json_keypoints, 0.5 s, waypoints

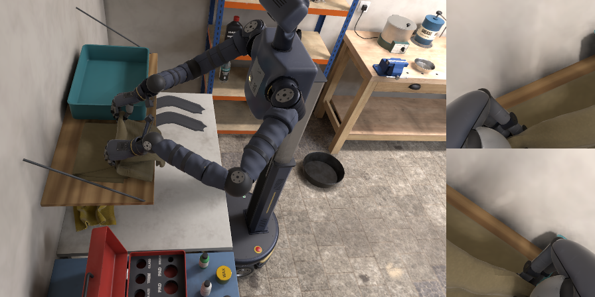R 652 -11 1177, 23 5 -97, 97 -7 23, 3, tips 15 33 125, 22 51 126, 5 51 128, -13 48 122, -27 49 109. L 666 181 1177, 19 -34 -92, -97 8 -23, 3, tips 15 -33 125, 21 -51 126, 2 -49 125, -13 -48 122, -27 -49 109. Base. Camera 561 1085 2204, -22 -65 -73, -97 18 13
{"right": {"points": [623.6, -16.4, 1293.5, 640.3, -9.8, 1174.3, 663.1, -11.4, 1179.7], "thumb": [15.4, 32.9, 125.3], "index": [21.9, 51.5, 126.0], "middle": [4.8, 51.4, 127.8], "ring": [-12.8, 48.3, 122.1], "little": [-27.2, 48.8, 109.4]}, "left": {"points": [643.1, 221.3, 1287.7, 655.3, 181.5, 1174.5, 677.2, 179.8, 1179.8], "thumb": [15.4, -32.7, 125.5], "index": [21.1, -51.2, 125.9], "middle": [1.7, -49.4, 125.5], "ring": [-12.8, -47.9, 121.7], "little": [-27.1, -48.7, 109.5]}, "base": [0.0, 0.0, 0.000]}

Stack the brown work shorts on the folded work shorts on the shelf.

{"right": {"points": [697.4, -22.6, 1273.6, 704.7, -15.8, 1153.6, 724.4, -17.2, 1156.3], "thumb": [19.4, 73.5, 105.5], "index": [18.2, 29.0, 114.9], "middle": [5.4, 36.4, 119.9], "ring": [-12.5, 47.0, 121.6], "little": [-27.1, 49.1, 109.4]}, "left": {"points": [716.0, 215.0, 1267.5, 718.8, 175.5, 1153.8, 738.6, 174.0, 1156.6], "thumb": [19.8, -73.8, 105.5], "index": [18.6, -28.0, 114.5], "middle": [4.6, -39.2, 119.9], "ring": [-12.6, -47.3, 121.3], "little": [-27.4, -49.2, 109.5]}, "base": [-0.1, 0.0, 0.000]}
